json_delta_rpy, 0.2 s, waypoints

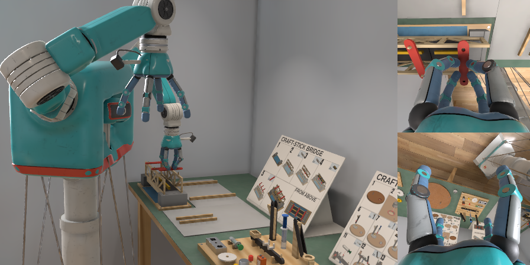R 309 -371 480, 0 0 -100, 0 100 0, 126, tips 0 -73 123, 72 0 123, 0 72 123, -72 0 123. L 197 457 147, -1 2 -100, 95 -31 -1, 19, tips 0 15 123, 18 0 123, 0 -17 124, -18 0 124. Base. Camera 541 -1416 633, -12 98 -18, 99 13 2

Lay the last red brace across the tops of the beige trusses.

{"right": {"position": {"x": -0.1, "y": 0.0, "z": 0.0}}, "left": {"position": {"x": -2.6, "y": -0.7, "z": -6.6}, "rotation": {"roll": -0.9, "pitch": -0.5, "yaw": -0.5}, "grip": 0.03, "thumb": {"thumb_x": 0.0, "thumb_y": -14.0, "thumb_z": -7.2}, "index": {"index_x": -20.0, "index_y": 0.0, "index_z": -11.0}, "middle": {"middle_x": 0.0, "middle_y": 22.0, "middle_z": -12.1}, "ring": {"ring_x": 21.0, "ring_y": 0.0, "ring_z": -11.2}}, "base": {"forward": 0.0, "left": 0.1, "turn_left": 0.0}}
